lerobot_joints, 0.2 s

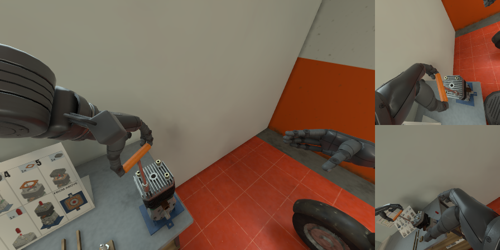R joints 25 127 -62 118 33 60 137, 279 -353 371, 1 98 -17, 100 -2 -6, 96, tips 15 -12 123, 21 106 124, 4 106 125, -13 107 122, -28 104 102. L joints 134 45 -98 134 97 -67 62, 310 74 385, 0 -1 -100, -86 51 -1, 76, tips 15 -2 124, 24 -96 125, 6 -89 125, -10 -40 65, -21 -39 59. Torso joints 383. Base. Camera 75 -15 639, 79 -12 -61, -15 -99 0
{"right_j1.pos": 25.4, "right_j2.pos": 127.1, "right_j3.pos": -61.9, "right_j4.pos": 117.7, "right_j5.pos": 33.5, "right_j6.pos": 60.2, "right_j7.pos": 136.7, "right_grip.pos": 100, "right_thumb_x.pos": 15.0, "right_thumb_y.pos": -12.1, "right_thumb_z.pos": 123.1, "right_index_x.pos": 21.1, "right_index_y.pos": 105.7, "right_index_z.pos": 124.2, "right_middle_x.pos": 4.0, "right_middle_y.pos": 106.3, "right_middle_z.pos": 125.3, "right_ring_x.pos": -12.5, "right_ring_y.pos": 106.9, "right_ring_z.pos": 121.6, "right_little_x.pos": -28.2, "right_little_y.pos": 104.4, "right_little_z.pos": 102.2, "left_j1.pos": 134.1, "left_j2.pos": 45.5, "left_j3.pos": -97.5, "left_j4.pos": 133.7, "left_j5.pos": 96.5, "left_j6.pos": -66.8, "left_j7.pos": 62.2, "left_grip.pos": 79, "left_thumb_x.pos": 15.2, "left_thumb_y.pos": -1.8, "left_thumb_z.pos": 124.2, "left_index_x.pos": 23.7, "left_index_y.pos": -95.9, "left_index_z.pos": 125.2, "left_middle_x.pos": 6.3, "left_middle_y.pos": -89.4, "left_middle_z.pos": 125.1, "left_ring_x.pos": -9.5, "left_ring_y.pos": -40.4, "left_ring_z.pos": 64.9, "left_little_x.pos": -21.4, "left_little_y.pos": -39.0, "left_little_z.pos": 58.6, "t1.pos": 383.3, "forward.pos": 0.0, "left.pos": 0.0, "turn_left.pos": 0.0}

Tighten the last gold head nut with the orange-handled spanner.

{"right_j1.pos": 25.4, "right_j2.pos": 127.1, "right_j3.pos": -61.9, "right_j4.pos": 117.7, "right_j5.pos": 33.4, "right_j6.pos": 60.2, "right_j7.pos": 136.7, "right_grip.pos": 100, "right_thumb_x.pos": 14.9, "right_thumb_y.pos": -12.0, "right_thumb_z.pos": 123.1, "right_index_x.pos": 21.1, "right_index_y.pos": 105.6, "right_index_z.pos": 124.2, "right_middle_x.pos": 3.9, "right_middle_y.pos": 106.3, "right_middle_z.pos": 125.3, "right_ring_x.pos": -12.6, "right_ring_y.pos": 106.7, "right_ring_z.pos": 121.6, "right_little_x.pos": -28.2, "right_little_y.pos": 104.3, "right_little_z.pos": 102.2, "left_j1.pos": 134.1, "left_j2.pos": 45.4, "left_j3.pos": -97.5, "left_j4.pos": 133.6, "left_j5.pos": 96.5, "left_j6.pos": -66.8, "left_j7.pos": 62.2, "left_grip.pos": 59, "left_thumb_x.pos": 16.2, "left_thumb_y.pos": -26.8, "left_thumb_z.pos": 124.3, "left_index_x.pos": 22.8, "left_index_y.pos": -81.6, "left_index_z.pos": 127.1, "left_middle_x.pos": 6.3, "left_middle_y.pos": -82.2, "left_middle_z.pos": 125.1, "left_ring_x.pos": -9.5, "left_ring_y.pos": -40.4, "left_ring_z.pos": 61.9, "left_little_x.pos": -20.3, "left_little_y.pos": -38.9, "left_little_z.pos": 56.5, "t1.pos": 383.3, "forward.pos": 0.0, "left.pos": 0.0, "turn_left.pos": 0.0}
